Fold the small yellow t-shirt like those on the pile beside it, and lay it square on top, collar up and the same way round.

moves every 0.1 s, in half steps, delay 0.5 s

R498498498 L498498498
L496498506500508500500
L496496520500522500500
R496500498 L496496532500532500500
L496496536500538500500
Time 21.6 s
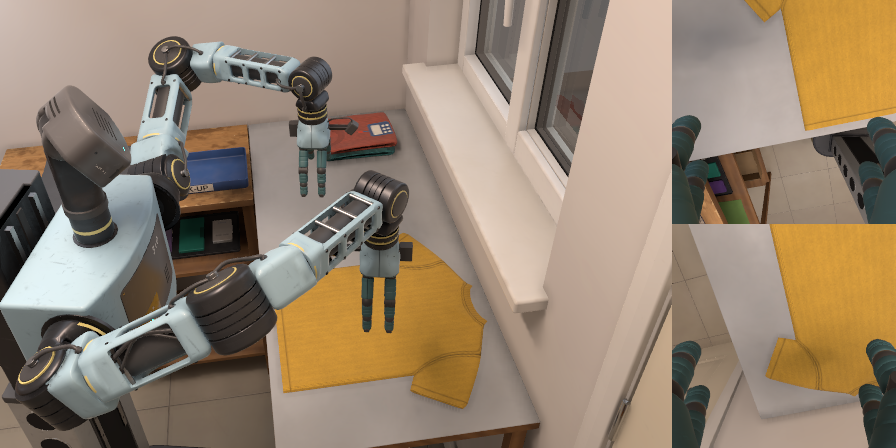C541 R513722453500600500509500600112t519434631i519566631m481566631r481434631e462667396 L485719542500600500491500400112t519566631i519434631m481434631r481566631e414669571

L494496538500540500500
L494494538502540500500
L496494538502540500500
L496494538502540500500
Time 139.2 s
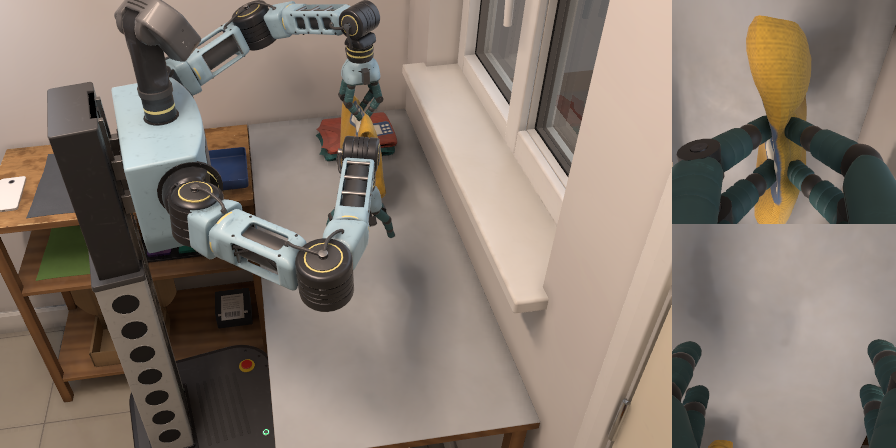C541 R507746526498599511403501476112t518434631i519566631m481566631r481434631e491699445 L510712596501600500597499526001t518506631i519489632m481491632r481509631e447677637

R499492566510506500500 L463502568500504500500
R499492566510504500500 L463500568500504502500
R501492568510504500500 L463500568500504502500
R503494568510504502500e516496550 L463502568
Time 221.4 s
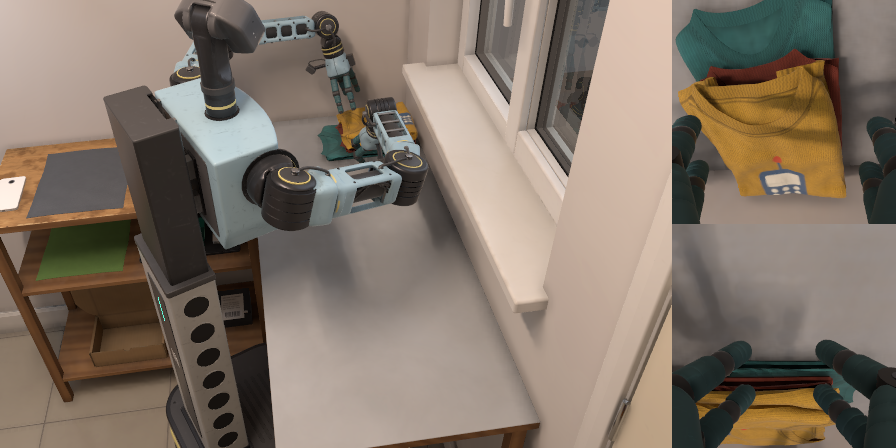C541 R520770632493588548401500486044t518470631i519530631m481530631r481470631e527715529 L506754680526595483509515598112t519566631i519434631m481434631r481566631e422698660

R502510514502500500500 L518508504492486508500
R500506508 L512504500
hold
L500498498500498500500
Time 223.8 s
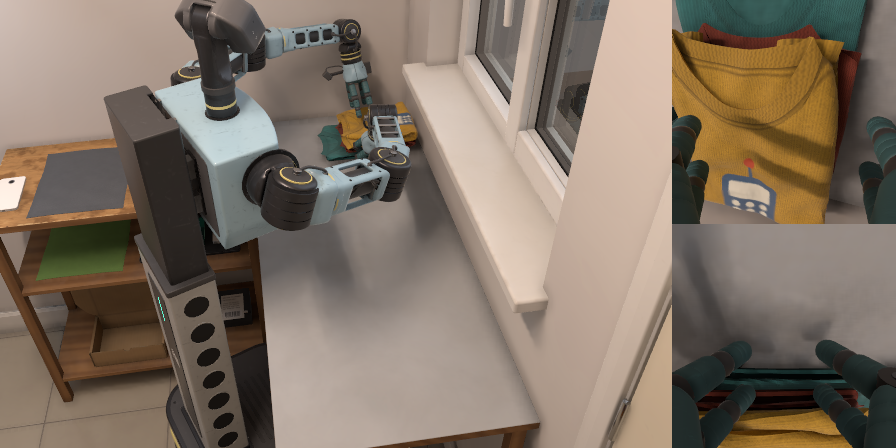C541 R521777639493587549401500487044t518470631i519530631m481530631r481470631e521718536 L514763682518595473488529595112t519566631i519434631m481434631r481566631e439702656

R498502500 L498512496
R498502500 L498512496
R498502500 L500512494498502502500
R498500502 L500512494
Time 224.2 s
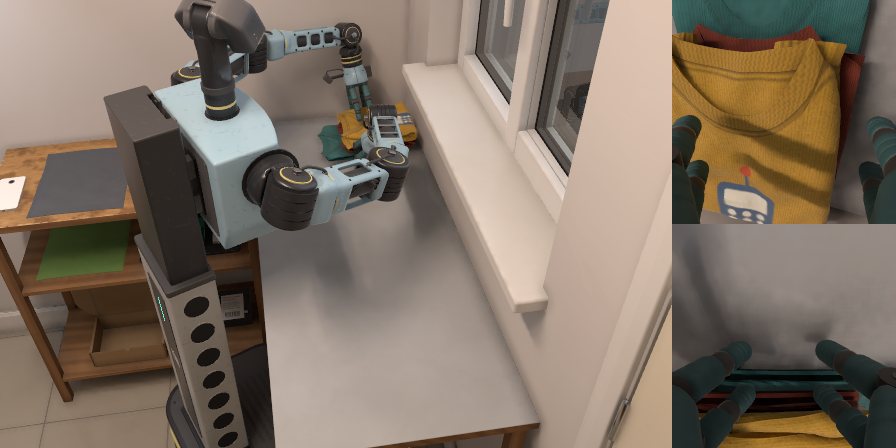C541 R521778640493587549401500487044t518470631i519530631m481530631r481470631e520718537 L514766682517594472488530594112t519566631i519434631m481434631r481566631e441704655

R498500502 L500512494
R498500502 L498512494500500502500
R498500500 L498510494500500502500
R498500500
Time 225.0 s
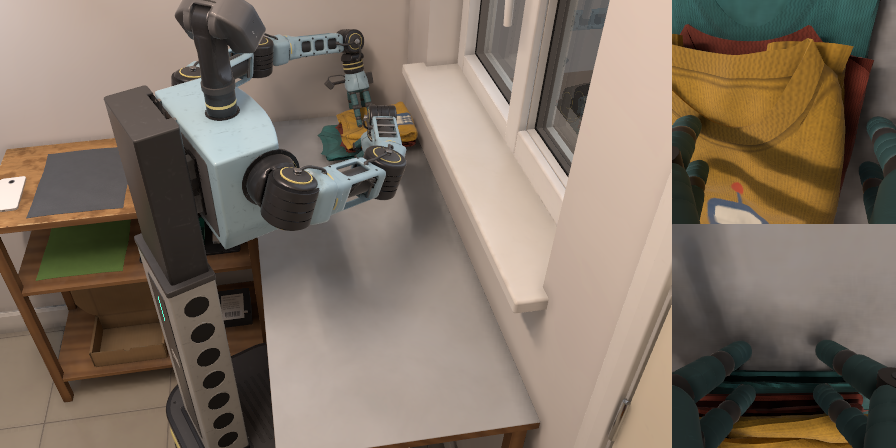C541 R521779641493587549401500487044t518470631i519530631m481530631r481470631e518718538 L514771681515594470488532594112t519566631i519434631m481434631r481566631e445706653

Rm500499500
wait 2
L498498494
L496498494500502500500
R498496496 L496496492500504500500
L494496492500506500500
R500494498 L494496492500506500500
L494496492500506500500
R498494498 L496494492500506500500
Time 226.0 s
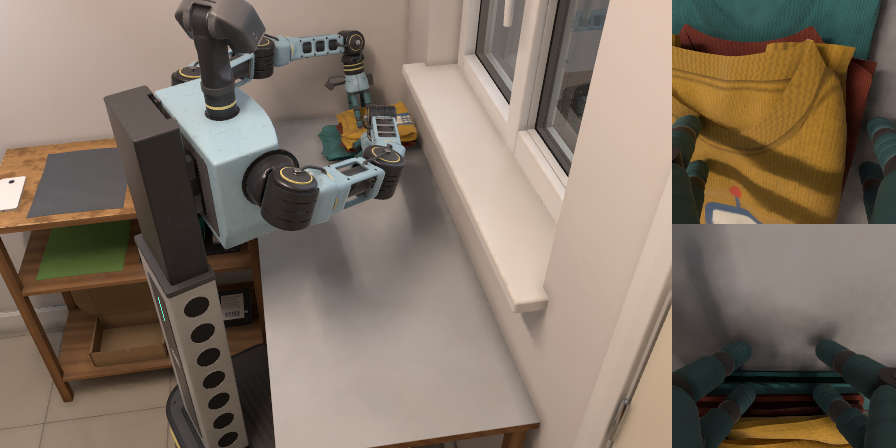C541 R521779642493587549401500487044t518470631i519530631m481530631r481470631e518718539 L514771681515594470488532594112t519566631i519434631m481434631r481566631e445706653

L498496492
L498496492
L498498492
L498498492r500498501
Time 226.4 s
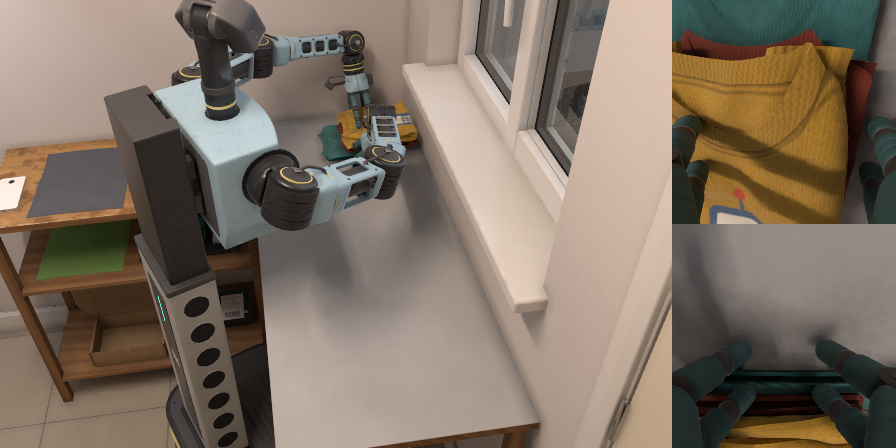C541 R521779642493587549401500487044t518470631i519530631m481530631r481470631e518718539 L514771680513594470491532594112t519567631i519434631m481434631r481567631e444706653

L500498490
Lt499498501r500497501
R498498498 L500498490
Rm500500499 Lr500496501
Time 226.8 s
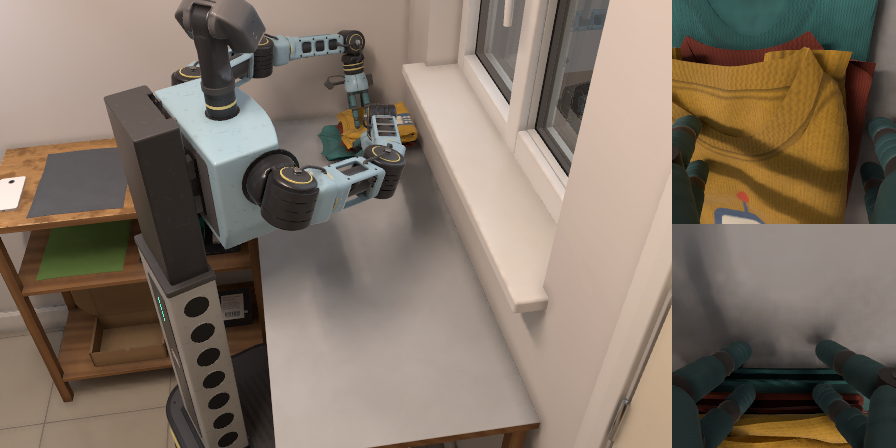C541 R521778642493587549401500487044t518470631i519530631m481530631r481470631e518718539 L514770680513594470493532595112t519567631i519434631m481434631r481568630e444706653

L498498490t500497501
Lr500496502
L498498490t500496501r500496502
hold
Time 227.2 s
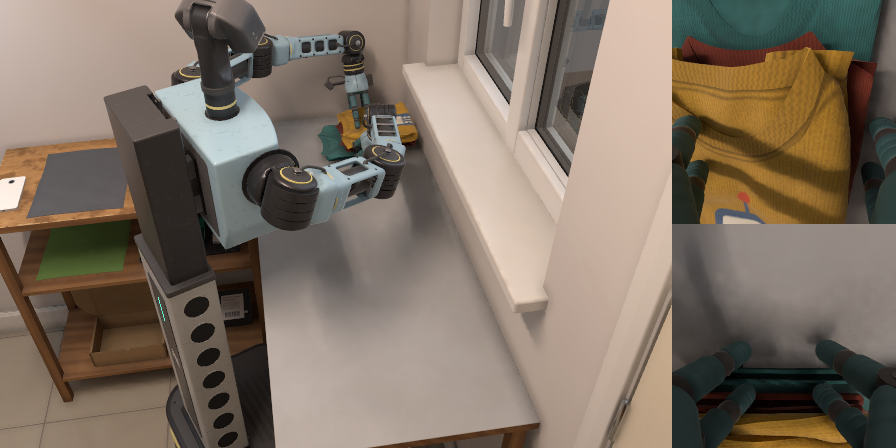C541 R521778642493587549401500487044t518470631i519530631m481530631r481470631e518718539 L514771679513594470493531595112t518567631i519434631m481434631r481568630e444706653

Rm500500501 L498498490t501496501r500495502
R498498500
L500498490
R498498496 L498498496500500500500
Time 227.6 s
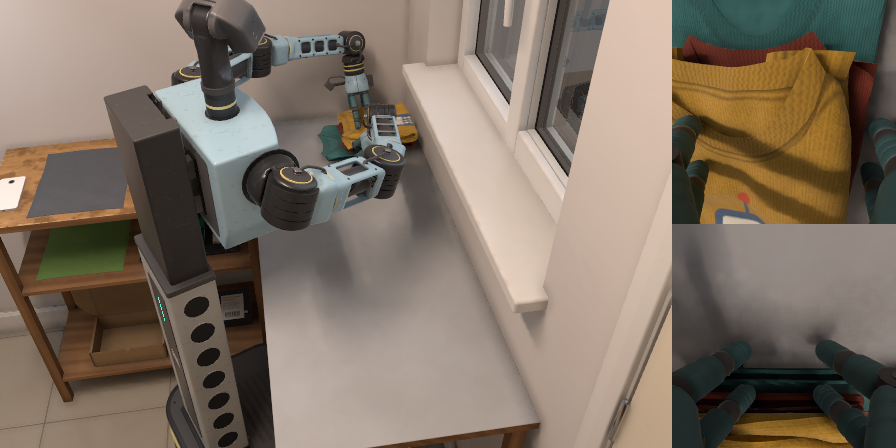C541 R520778642493587549401500487044t518470631i519530631m481530630r481470631e518718539 L514771679513594470493531595112t518567631i519434631m481434631r481567631e443706654

Lt500496502
hold
hold
Lt500498501
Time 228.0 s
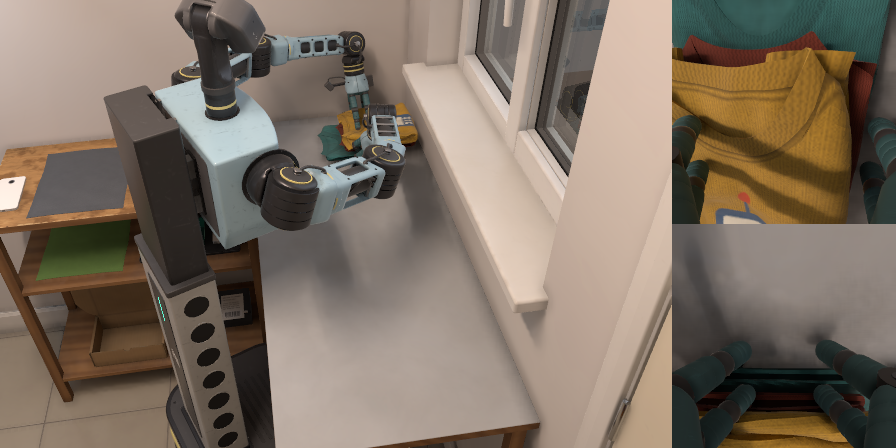C541 R521778642493587549401500487044t518470631i519530631m481531631r481470631e518718539 L514770678513594470493531595112t519567630i519434631m481434631r481567631e443706654

Lt500499501
hold
R498496498m500499500 Lr500498500
L500498494t500500499r500499500
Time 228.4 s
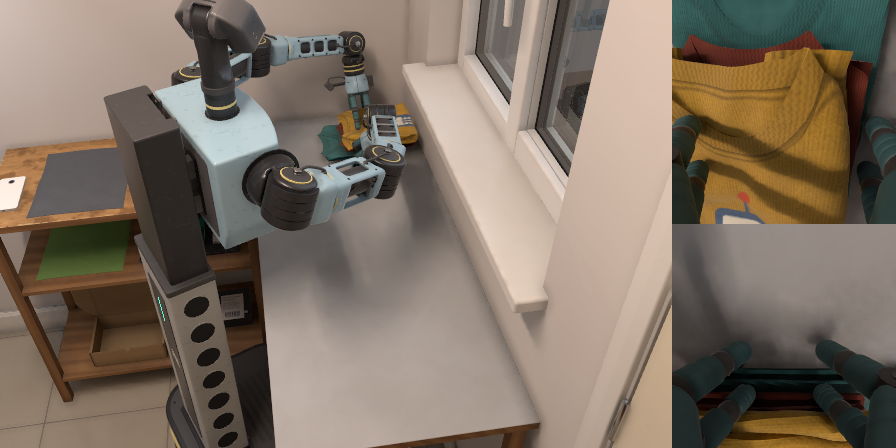C541 R520778642493587549401500487044t518470631i519530631m481530631r481470631e518718538 L514771678513594470493531595112t519564632i519434631m481434631r481564632e443706654

R498496500
hold
L498498494r500499500
L498498494498500500500t500500501r500499500
hold
R500498498 Lr500499501
R498498500 L498498494
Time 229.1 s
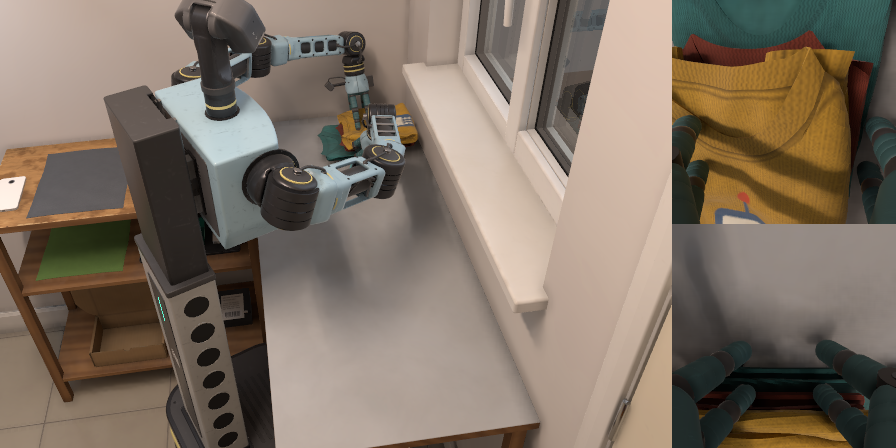C541 R520778642493587549401500487044t518470631i519530631m481530631r481470631e518718539 L514771678513594470493531595112t519565631i519434631m481434631r481565631e443706654

hold
R496498500 L496498494t499499500
R496498498 L494498494
R492498498 L492500494t500498500
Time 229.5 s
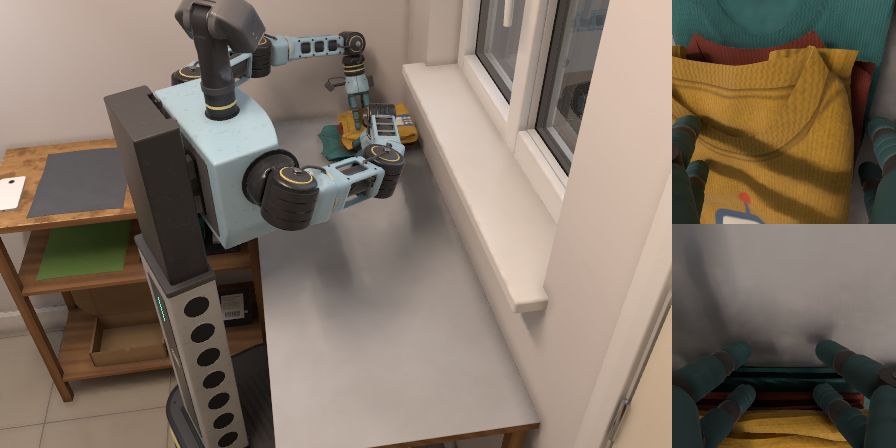C541 R520778642493587549401500487044t518470631i519530631m481530631r481470631e518718539 L514771678513594469493532594112t519566631i519434631m481434631r481566631e443706654

R490496498 L490500494t500497500r500497501
R488496498 L488498494
R488496498 L486498494
R488498498 L486498494t501497501r500497501
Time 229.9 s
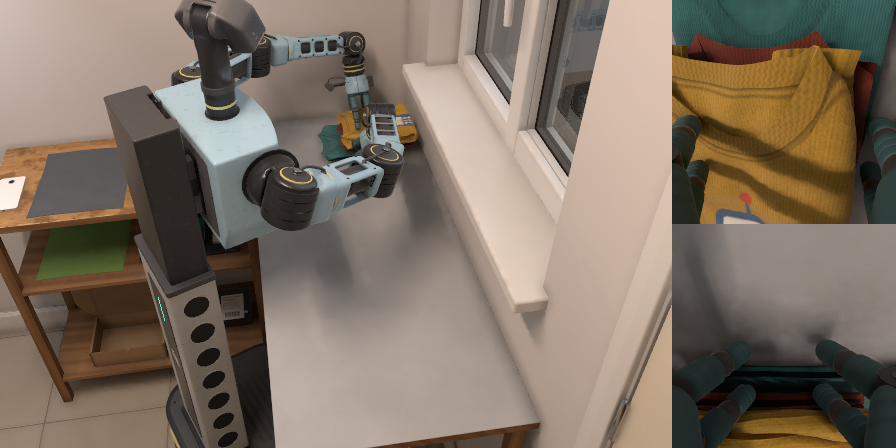C541 R520778642493587549401500487044t518470631i519530631m481530631r481470631e517717539 L514771678513594469493532595112t518567631i519434631m481434631r481567631e442706654

R486498498 L486498494
R486498498 L486498494t501497502
R486498498 L484498494r500497501
R486498498 L486500494
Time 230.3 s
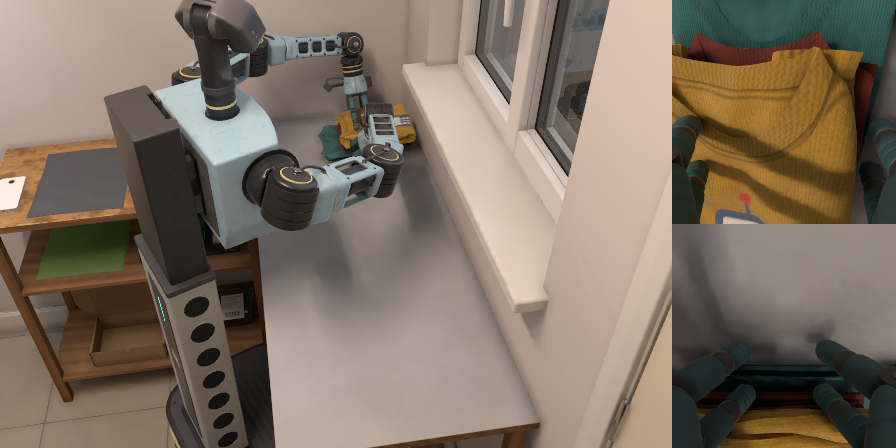C541 R518778643493587549401500487044t518470631i519530631m481530631r481470631e517717539 L512771677513594469493532595112t518567630i519434631m481434631r481567631e440706655

R486498498 L486500494
R488498498 L488498494
R488498498 L488498494
R490498498 L488498494
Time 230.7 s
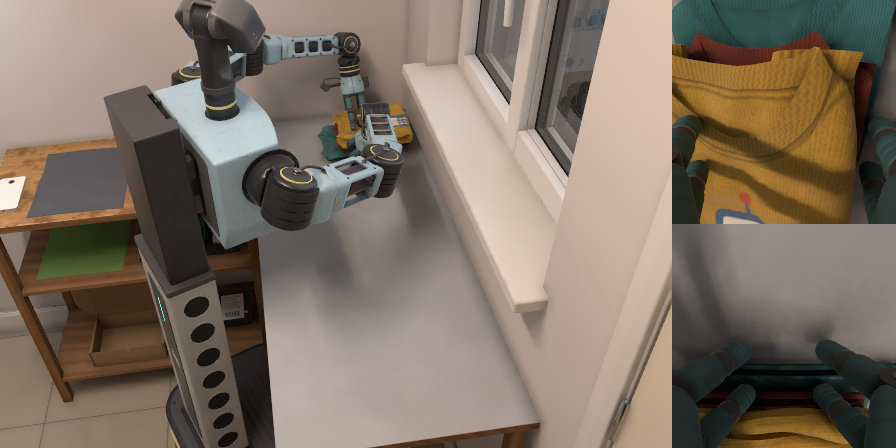C541 R516778643493587549401500487044t518470631i519530631m481530631r481470631e517718539 L510771677513594469493532595112t519566631i519434631m481434631r481566631e437705656

R490498498 L490500494
hold
Lt500498501
hold
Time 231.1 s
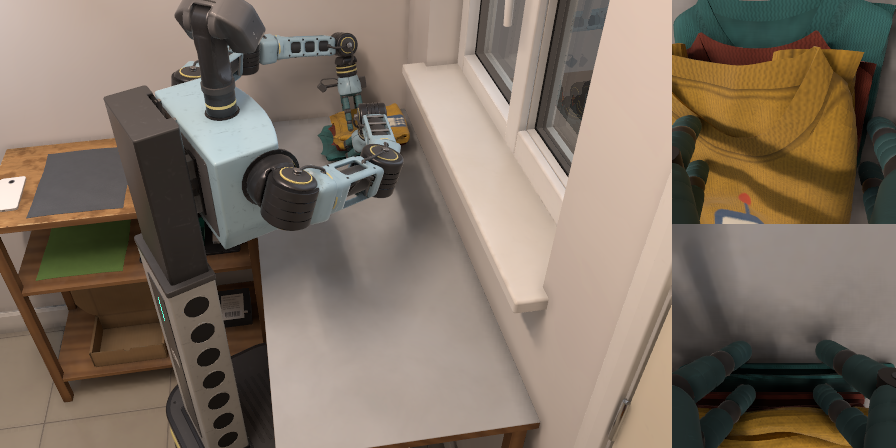C541 R514778643493587549401500487044t518470631i519530631m481530631r481470631e517718539 L508771677513594469493532595112t519566631i519434631m481434631r481566631e435705657

hold
L496498496
R496498498 L494498496
R494498498 L492498494
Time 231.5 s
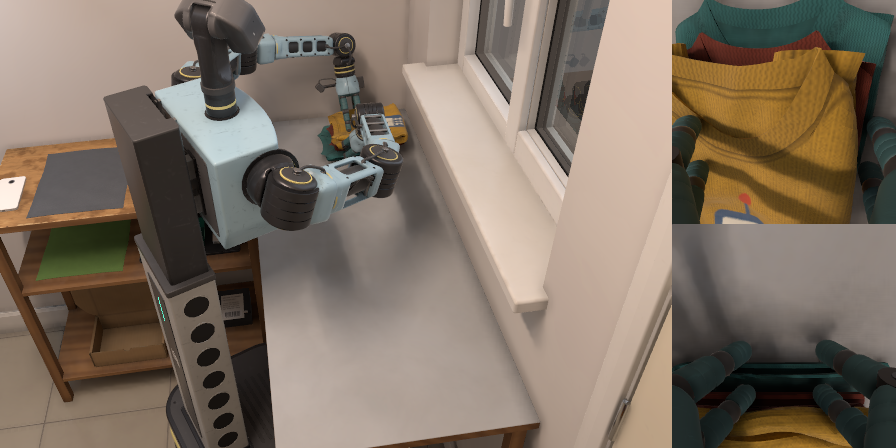C541 R513778643493587549401500487044t518470631i519530631m481530631r481470631e517718539 L507771677513594469493532595112t519566631i519434631m481434631r481566631e433705657

R490500496m500499499 L490498494r500498501
R488500496 L488498494
R488500496 L488498494
R488498496 L486498496t499499500
R488500496m500501500 L486498496
R486500496 L486498496r500499501
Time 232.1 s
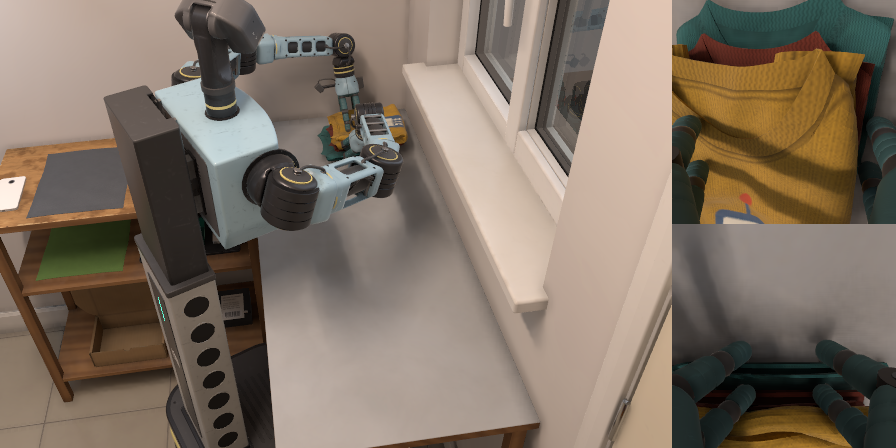C541 R513778643493587549401500487044t518470631i519530631m481530631r481470631e517718539 L506771677513594469493532594112t519566631i519434631m481434631r481566631e432705658

R486500494m500501501 L486498496t500499500
R486500494 L488496494
R488500494m500501501 L488496496r500499500
R488500496 L488498496
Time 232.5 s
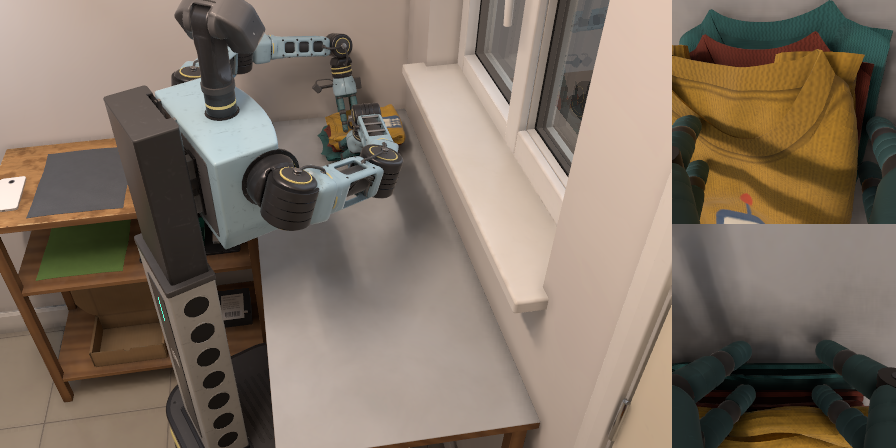C541 R511778643494587549401500487044t518470631i519530631m481529630r481470631e517718539 L504771676513594469493532594112t518566631i519434631m481434631r481566631e430705658

R488500496 L488498496t501500500
R490500496 L490498496
R492500496 L492498496r500499500
Rm500501501 L494498496
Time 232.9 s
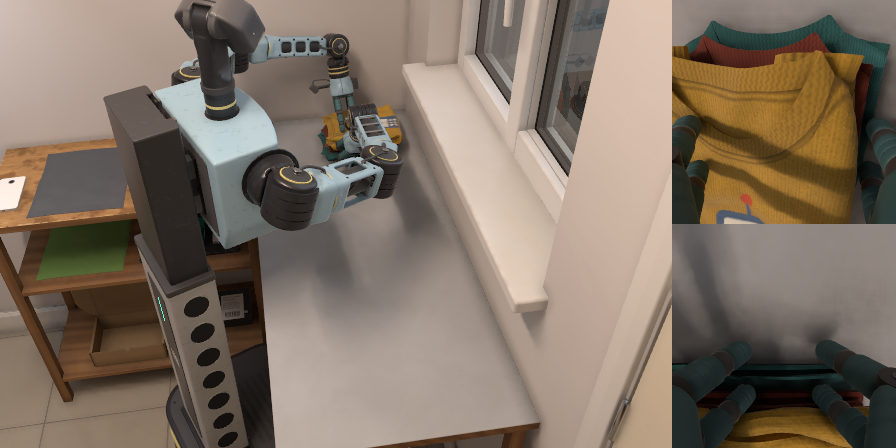C541 R508778642493587550401500487044t518470631i519530631m481529631r481470631e517718539 L502771676513594469493532594112t518565631i519434631m481434631r481566632e427705659

R496498498m500501500
Rm500501500
Rm500501500 Lt500501500
hold
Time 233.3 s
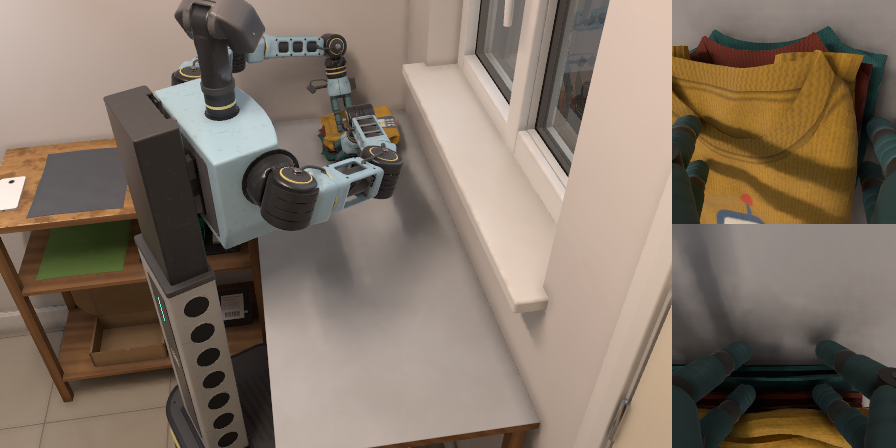C541 R507779642494587549401500487044t518470631i519530631m481530631r481470631e517718539 L501771676513594469493532594112t519566631i519434631m481434631r481566631e426705659

hold
hold
R500498494 L498498500
R500498490 L498496502502500500500
R502498484m500499500 L498496504
